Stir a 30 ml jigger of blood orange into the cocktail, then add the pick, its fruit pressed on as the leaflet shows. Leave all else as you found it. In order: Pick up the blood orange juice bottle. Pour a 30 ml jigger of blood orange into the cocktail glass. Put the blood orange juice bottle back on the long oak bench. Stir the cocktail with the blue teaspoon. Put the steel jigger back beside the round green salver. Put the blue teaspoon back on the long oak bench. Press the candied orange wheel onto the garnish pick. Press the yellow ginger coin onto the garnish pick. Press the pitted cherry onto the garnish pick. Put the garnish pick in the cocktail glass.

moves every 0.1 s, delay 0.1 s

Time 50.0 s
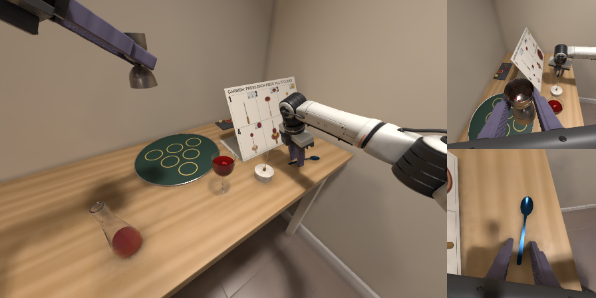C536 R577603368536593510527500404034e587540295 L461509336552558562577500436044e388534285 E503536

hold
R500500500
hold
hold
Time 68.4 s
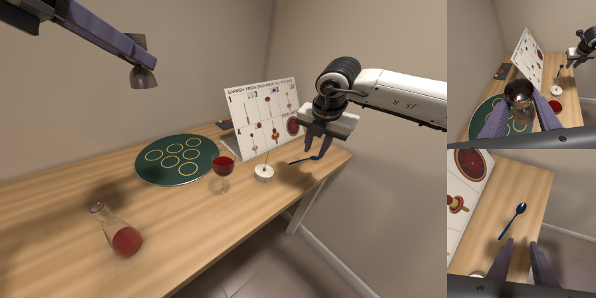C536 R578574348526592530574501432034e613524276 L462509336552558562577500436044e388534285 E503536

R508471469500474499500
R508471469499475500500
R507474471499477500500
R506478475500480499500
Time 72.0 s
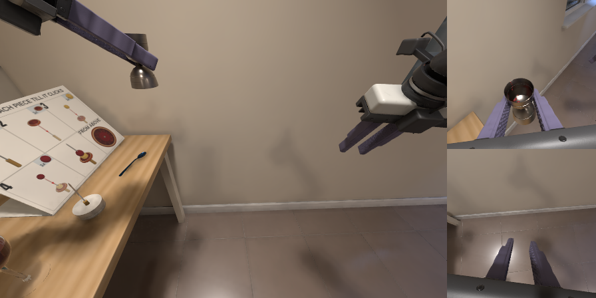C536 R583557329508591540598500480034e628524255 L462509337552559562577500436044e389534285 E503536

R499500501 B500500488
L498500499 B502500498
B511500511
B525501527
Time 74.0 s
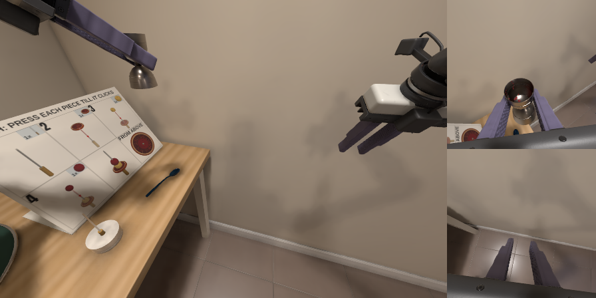C536 R583557329508591540598500480034e628524255 L461509336552558562577500436044e388534285 E503536

E526499
E557498
E591497
E619496
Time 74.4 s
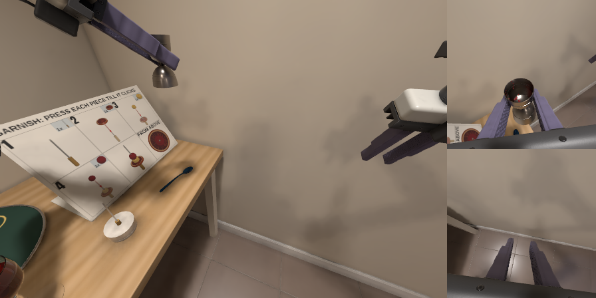C536 R601557311516591537592500461034e631524229 L483509342563558551563500422044e402534306 E514536

E636495
E641495
E631495
E609496
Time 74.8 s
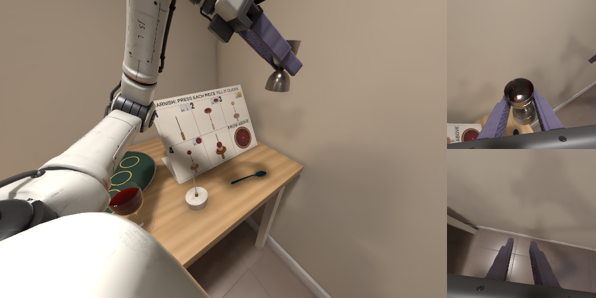C535 R629558241534591522554500416034e609525156 L549510332581558507509500400044e461534348 E548535

E576497
hold
hold
hold
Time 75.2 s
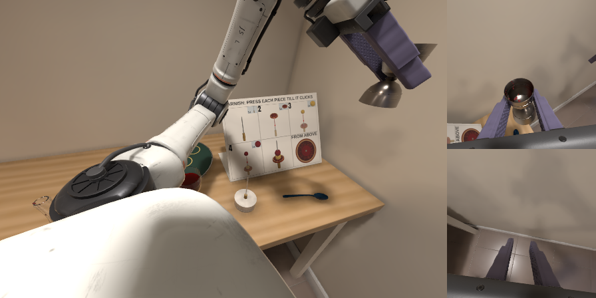C534 R628558207539591513531500405034e587525131 L574510316580558486483500401044e493535353 E563534

hold
hold
hold
hold
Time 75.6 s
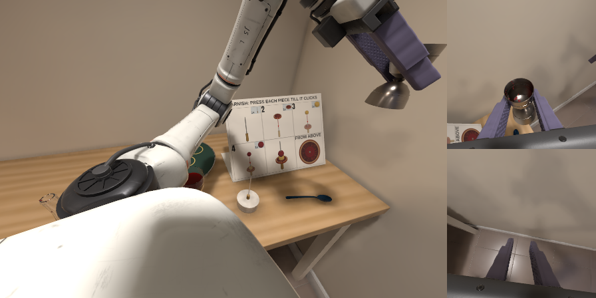C534 R628558206539591512531500405034e586525130 L574510315580558486482500402044e493535354 E563534

L492499509500497500500
L483499519500494500500
L472498530500490500500e464495509
L466498537500487500500e455494509
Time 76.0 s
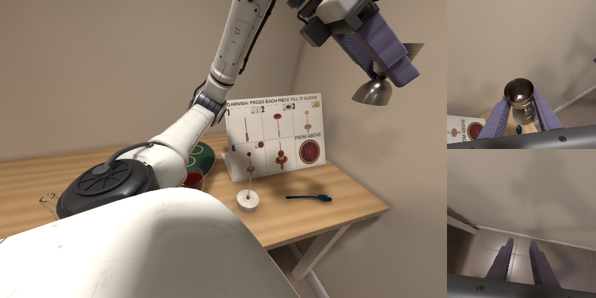C534 R628558206539591512531500405034e586525130 L567510323581558493491500400044e485534356 E563534

L462497540500486500500
L462499541500486500500
L462499542500486501500
L461498542500486501500
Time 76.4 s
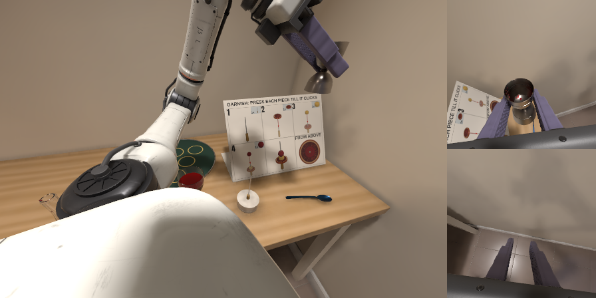C534 R628558206539591512531500405034e586525130 L551509341581558510512500401044e467534358 E563534

L461498542500486500500
L461498542500486500500
L461499542500485501500
L461500542500485501500
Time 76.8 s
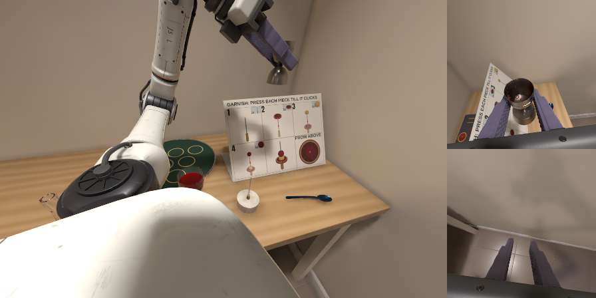C534 R628558206539591512531500405034e586525130 L534508359577558527533499406044e451535356 E563534

L461503543500486500500
L462506543500487500500
L464509543501487500500
L466513542501488500500
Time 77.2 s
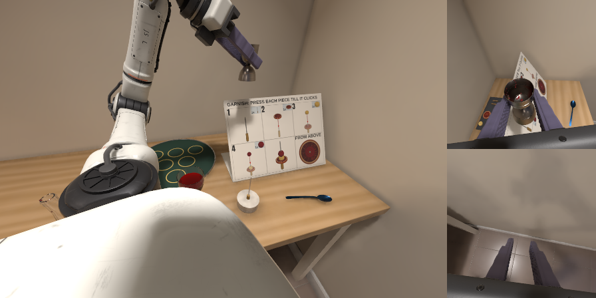C534 R628558206539591512531500405034e586525130 L517511378570559542551500414044e431535348 E563534

L467518541500489500500
L469522541500490500500
L473527540501492500500
L476531539500493500500
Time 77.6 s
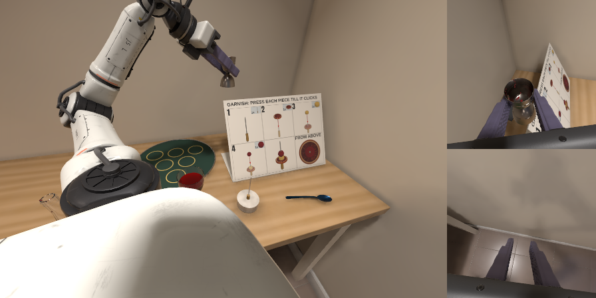C534 R628558206539591512531500405034e586525130 L504520396563558551563500423044e414533336 E563534

L480536536500494500500
L484540534500496500500e488508488
L488542531
L492545528500499500500
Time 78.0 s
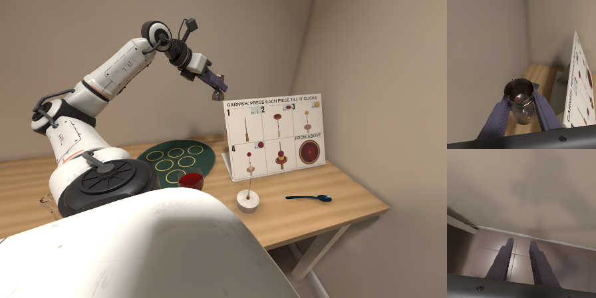C534 R628559206539591512531500405034e586525130 L496538411560558555568499426044e409536330 E563534

L494547526
L496547525
L497547524e502507503
L497548524500501500500
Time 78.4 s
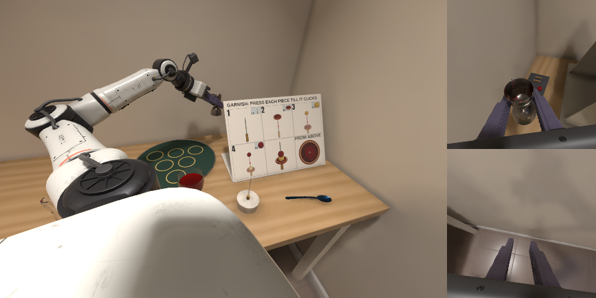C534 R628558206539591512531500405034e586525130 L494558422560558555568499427044e408538329 E563534

L497548524
L497547524
L498545522
L498543518501501501500
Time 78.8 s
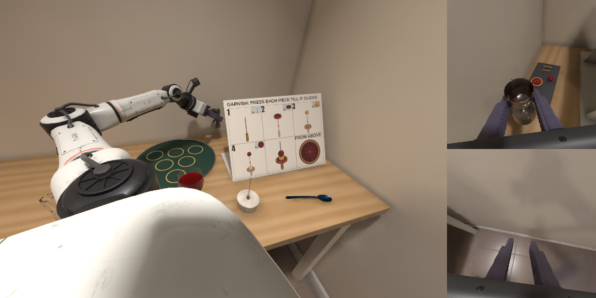C534 R628558206539591512531500405034e586525130 L493579433561558554567499426044e411540333 E563534

L499539511e508510507
L499533505500500500500
L500523502
L500515500
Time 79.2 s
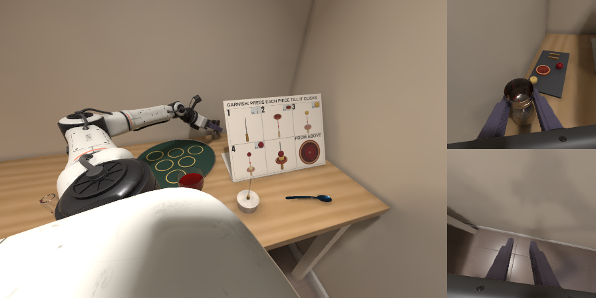C534 R628558206539591512531500405034e586525130 L492594436561558554567500426044e414544335 E563534

L500507499
L500502499500500500530
hold
hold
